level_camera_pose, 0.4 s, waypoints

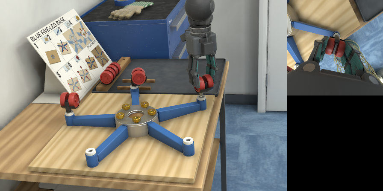R 136 521 1224, 0 100 -1, 93 0 36, 47. Base. Camera 657, -4 42 91, 99 10 0
R534630556500600499593500536047 B500500500

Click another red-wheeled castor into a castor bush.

R534632556500600499593500536038
